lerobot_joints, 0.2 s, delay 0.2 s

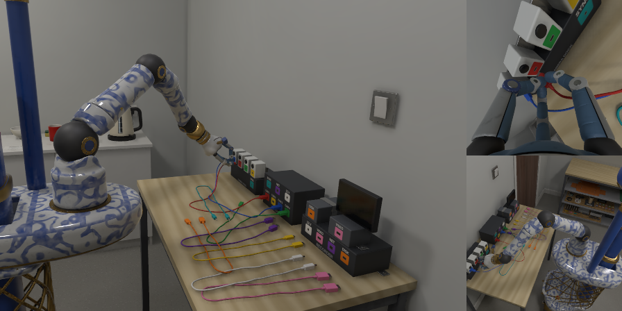R joints -35 51 8 87 91 -36 115, 649 331 96, 74 -4 -67, -67 3 -74, 4, tips 0 -4 143, 12 2 145, -12 2 145. Torso joints 513. Base. Camera 59 -1051 547, 38 88 -27, 92 -39 4
{"j1.pos": -34.5, "j2.pos": 50.9, "j3.pos": 8.5, "j4.pos": 87.0, "j5.pos": 91.1, "j6.pos": -35.5, "j7.pos": 115.3, "grip.pos": 3, "thumb_x.pos": 0.0, "thumb_y.pos": -4.5, "thumb_z.pos": 142.9, "index_x.pos": 12.4, "index_y.pos": 2.2, "index_z.pos": 145.2, "middle_x.pos": -12.2, "middle_y.pos": 1.9, "middle_z.pos": 145.2, "t1.pos": 513.1, "forward.pos": 0.0, "left.pos": 0.0, "turn_left.pos": 0.0}

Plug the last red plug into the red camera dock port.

{"j1.pos": -33.5, "j2.pos": 52.3, "j3.pos": 9.1, "j4.pos": 84.4, "j5.pos": 93.2, "j6.pos": -35.3, "j7.pos": 112.3, "grip.pos": 0, "thumb_x.pos": 0.0, "thumb_y.pos": 0.0, "thumb_z.pos": 140.1, "index_x.pos": -4.4, "index_y.pos": -2.6, "index_z.pos": 136.5, "middle_x.pos": 4.6, "middle_y.pos": -2.8, "middle_z.pos": 136.4, "t1.pos": 513.1, "forward.pos": 0.0, "left.pos": 0.0, "turn_left.pos": 0.0}
